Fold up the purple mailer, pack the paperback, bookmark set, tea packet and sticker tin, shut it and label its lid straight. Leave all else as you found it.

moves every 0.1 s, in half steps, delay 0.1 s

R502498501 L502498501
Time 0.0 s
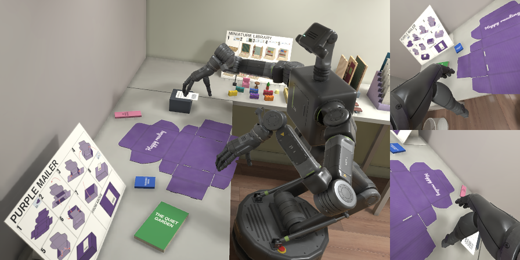C533 R518674591500600500401500486096t515488623i521606624m504606625r487607622l472604602e565663661 L551683479500600500599500514096t515512623i521394624m504394625r487393622l472396602e624672432

B499503497
B497511491
B494522482
B492533473
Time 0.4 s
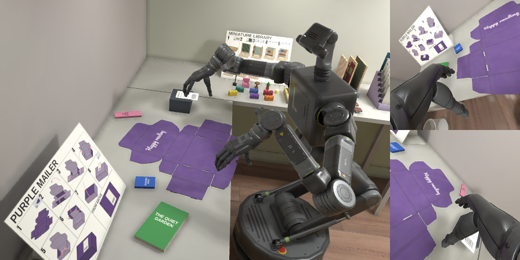C533 R521675591501600500401501489096t515488623i521606624m504606625r487607622l472604602e569663659 L550683478500600500599500511096t515512623i521394624m504394625r487393622l472396602e622672429

B490543465
B488551458
B487556453
B487561449
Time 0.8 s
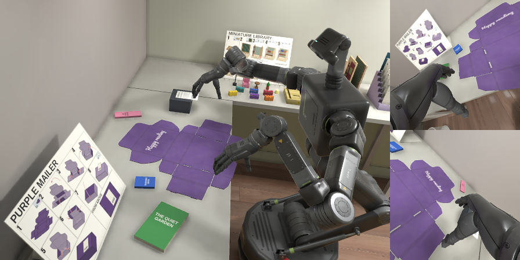C533 R533674586500600500400500501096t515488623i521606624m504606625r487607622l472604602e589663648 L548683470500600500600500499096t515512623i521394624m504394625r487393622l472396602e613672413

B487563447
B486563447
B486562449
B487558452
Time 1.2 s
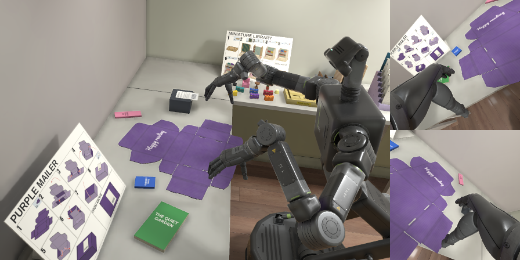C533 R547674578500600500401500517096t515488623i521606624m504606625r487607622l472604602e612663631 L544683462500600500599500483096t515512623i521394624m504394625r487393622l472396602e598672395

B488552457
B490544463
B492536470
B494525479
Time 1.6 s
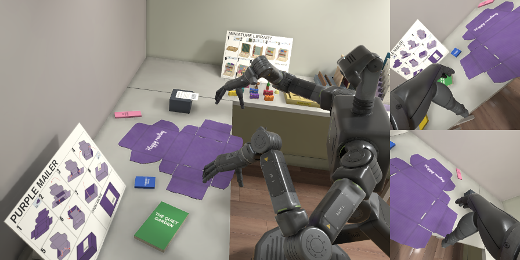C533 R556674571500600500404500528096t515488623i521606624m504606625r487607622l472604602e628663616 L539683456500600500596500472096t515512623i521394624m504394625r487393622l472396602e586672384

B496514488
hold
hold
hold
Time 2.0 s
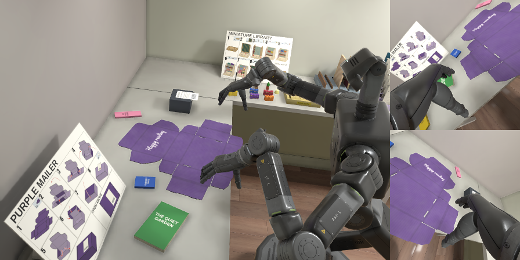C533 R558674571500600500405500530096t515488623i521606624m504606625r487607622l472604602e630663613 L539683456500600500595500470096t515512623i521394624m504394625r487393622l472396602e583672382

hold
hold
hold
hold
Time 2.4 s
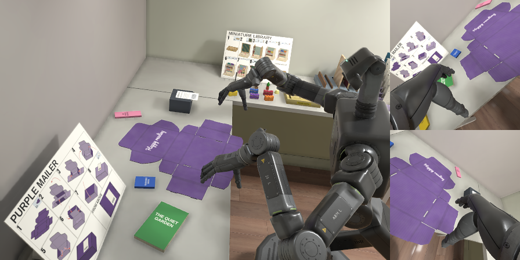C533 R558674570500600500405500530096t515488623i521606624m504606625r487607622l472604602e630663613 L539683455500600500595500470096t515512623i521394624m504394625r487393622l472396602e584672382

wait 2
R503498500
R504502498498500499500
R508506497495502496500
R510510495491502495500e507498504
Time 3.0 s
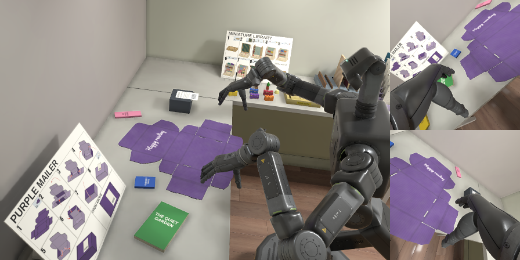C533 R558675570501600499405501530096t515488623i521606624m504606625r487607622l472604602e630663613 L539683455500600500595500470096t515512623i521394624m504394625r487393622l472396602e584672382

R514514493488504492500e510496506
R518518492485506490500e510496506
R521522489481506486500e512498508
R523524486478508483500e513496509
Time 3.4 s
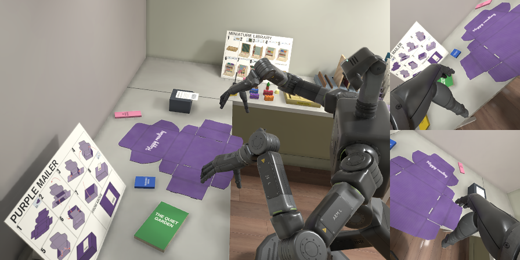C533 R561678568507599490406510533096t515488623i521606624m504606625r487607622l472604602e632663615 L539683455500600500595500470096t515512623i521394624m504394625r487393622l472396602e584672382

R527524484475510483500e516496509
R530526481472512481500e518496510
R535524478467514477500e519496511
R537522474464516474500e519496511
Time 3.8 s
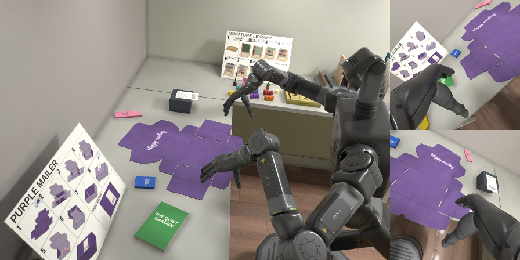C533 R567684564519594471411529536096t515488623i521606624m504606625r487607622l472604602e636662617 L539683455500600500595500470096t515512623i521394624m504394625r487393622l472396602e584672382

R538516469463518473500e520496510
R539510462458520472500e520496510
R538502456454522470500e523496510
R537492452450524466500e519498509
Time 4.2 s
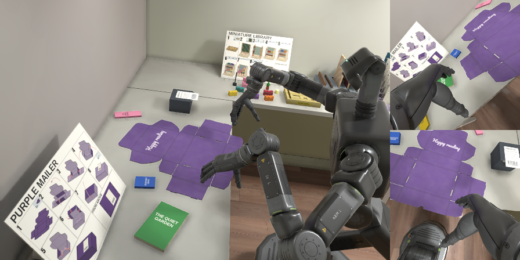C533 R575687556530577444425556535096t515488623i521606624m504606625r487607622l472604602e640661619 L539683455500600500595500470096t515512623i521394624m504394625r487393622l472396602e584672382

R531480450447524467500e519496509
R523468446442526466500e517498507
R516454445439530463500e520498507
R509442447438530462500e516498506
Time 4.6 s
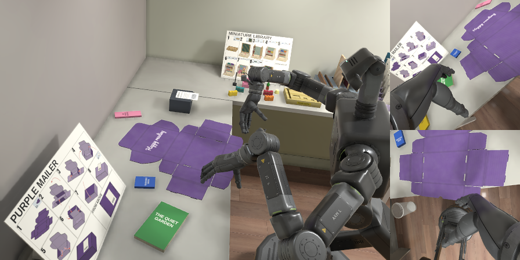C533 R580680544532541414447583520096t515488623i521606624m504606625r487607622l472604602e644660621 L539683455500600500595500470096t515512623i521394624m504394625r487393622l472396602e584672382

R501430453435532459500e514500505
R490418462433534455500e514500505
R478412473432536451500e514502505
R467408487430538446500e512500505
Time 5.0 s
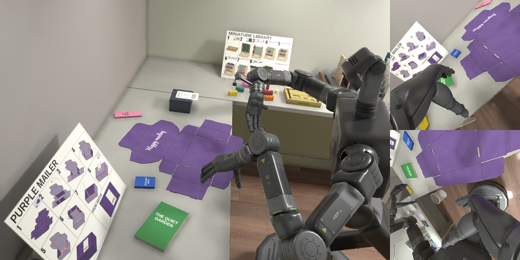C533 R579664534514490402477596487096t515488623i521606624m504606625r487607622l472604602e647660622 L539683455500600500595500470096t515512623i521394624m504394625r487393622l472396602e584672382

R455410506430538444500e514500505
R443414522428540440500e513500503
R433422537428542434500e513500503
R423434552426542427500e509502502
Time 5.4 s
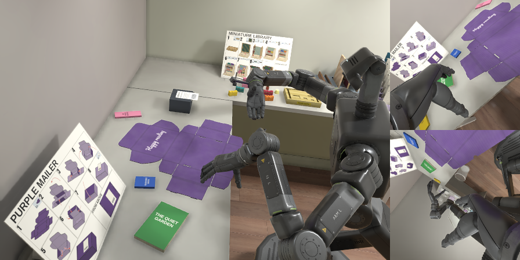C533 R567644537473446420506582443096t515488623i521606624m504606625r487607622l472604602e650660623 L539683455500600500595500470096t515512623i521394624m504394625r487393622l472396602e584672382

R411444565423542421500e504500501
R403462574419542416500e496500499
R400482577418540412500e491502498
R407502573418538412500e486504495
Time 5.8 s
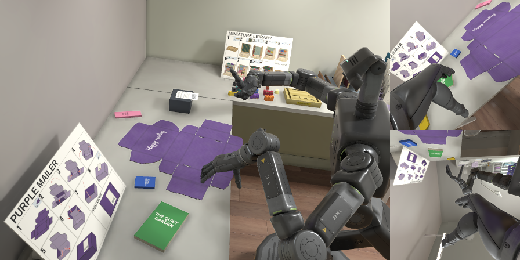C533 R545635552422446468517531406096t515488623i521606624m504606625r487607622l472604602e649660623 L539683455500600500595500470096t515512623i521394624m504394625r487393622l472396602e584672382

R423516560422534416500
R437530548425530418500
R451538537428528424500
R465544528433528428500
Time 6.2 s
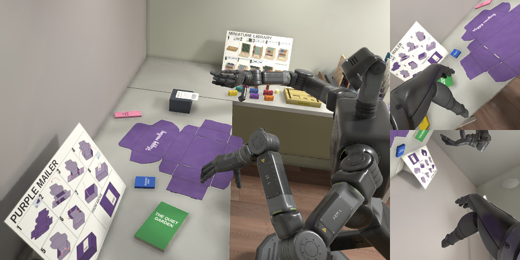C533 R529642566400496507495472404096t515488623i521606624m504606625r487607622l472604602e646660621 L539683455500600500595500470096t515512623i521394624m504394625r487393622l472396602e584672382

R477548520439528430500e474502490
R490550518443530434500e477500490
R500552516446530437500e478500492
R510552516452532442500
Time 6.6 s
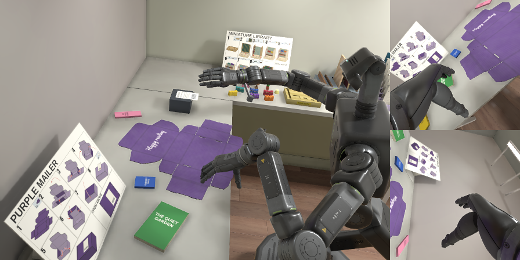C533 R525654570414549516456447428096t515488623i521606624m504606625r487607622l472604602e641660619 L539683455500600500595500470096t515512623i521394624m504394625r487393622l472396602e584672382

R517552517458532445500
R522546517463534449500
R528542519467534453500
R532540518472534457500e490504494
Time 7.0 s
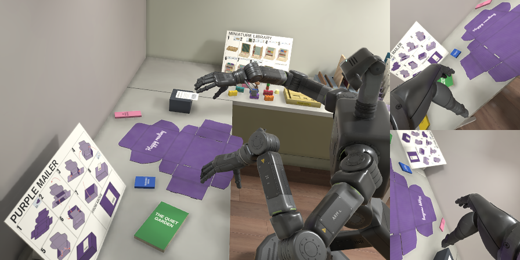C533 R529667574444582513423453457096t515488623i521606624m504606625r487607622l472604602e638660618 L539683455500600500595500470096t515512623i521394624m504394625r487393622l472396602e584672382

R535534520476534460500e490506494
R537532519479532463500e490504494
R537528519482530466500e488500495
R536524516485530468500e488500495
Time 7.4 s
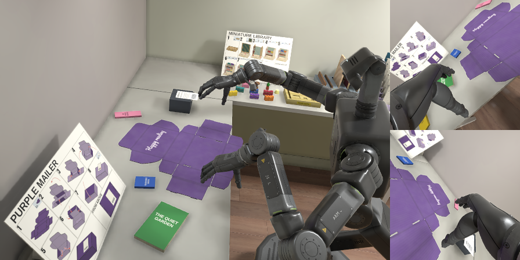C533 R537675578471595508405473484096t515488623i521606624m504606625r487607622l472604602e637661617 L539683455500600500595500470096t515512623i521394624m504394625r487393622l472396602e584672382

R535518515488528471500e491502495
R533512513490526475500e491500495
R532512512491522476500e494500498
R530510511493520481500e494502498
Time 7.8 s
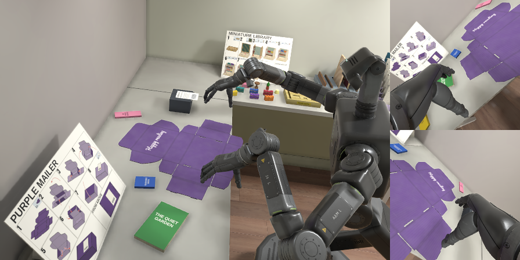C533 R544679580492600503400492505096t515488623i521606624m504606625r487607622l472604602e635661617 L539683455500600500595500470096t515512623i521394624m504394625r487393622l472396602e584672382

R526506510496518483500e494502498
R523504507496514486500
R517504505496512489500
R514500505497508492500
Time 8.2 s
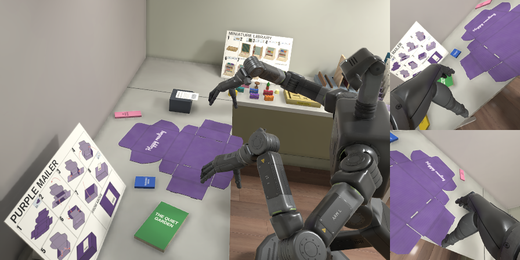C533 R550681582503600500401503517096t515488623i521606624m504606625r487607622l472604602e635661617 L539683455500600500595500470096t515512623i521394624m504394625r487393622l472396602e584672382

R511500502500506494500
hold
hold
hold
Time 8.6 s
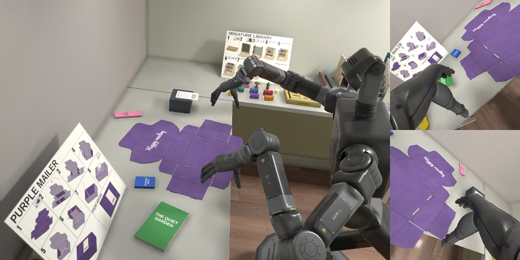C533 R551681582507600499402507520096t515488623i521606624m504606625r487607622l472604602e635661616 L539683455500600500595500470096t515512623i521394624m504394625r487393622l472396602e584672382

hold
hold
R503496500
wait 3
R510506477499492507500t500505501i500495501m500495500r500495500l500497502 L496504523500510500500t500495501i500505501m500505500r500505500l500503502
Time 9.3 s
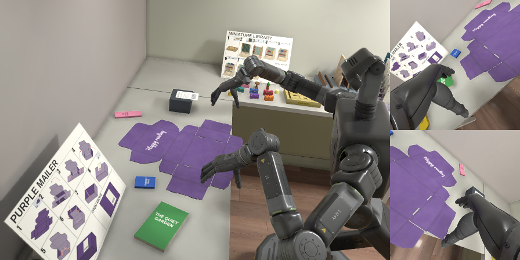C533 R551681582507600499402507520096t515488623i521606624m504606625r487607622l472604602e635661617 L539683455500600500595500470096t515512623i521394624m504394625r487393622l472396602e584672382

R519516451497486516500t500510501i500490501m500489500r500489500l500492504 L492508549500522500500t500490501i500510501m500511500r500511500l500508504
R525528432497480524500t500511501i500488501m500488500r500488500l500491504 L486514570500530500500t500489501i500512501m500512500r500512500l500509504
R528530423498476527500t500513500i500488500m500488500r500488500l501492504 L484516582500534500500t500487500i500512500m500512500r500512500l501508504
R528532416496474529500t500512500i500489500m500488500r500488500l501494503 L483518586502536501500t500488500i500511500m500512500r500512500l501506503
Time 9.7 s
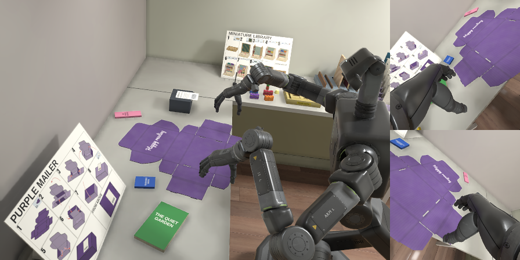C533 R555686570492600498401492507077t515501624i521592626m504593625r488593622l472595607e640667618 L536686468501600500588499452077t515499624i521408626m504407625r488407622l472405607e577677391

R528532416496476529500t500512500i500489500m500488500r500488500l500490502 L483518586502536501500t500488500i500511500m500512500r500512500l500510502
R530532414496476529500t500513500i500489500m500488500r500488500l500489502 L482518588502538501500t500487500i500511500m500512500r500512500l500511502
R530532414498474530500t500504500i500499500m500499500r500495500 L482516588500538500500t500496500i500501500m500501500r500505500
R530534417498474530500t501513499i500495500m500498500r500496500l500494500 L481518585500536500500t500487499i500505500m500502500r500504500l500506500
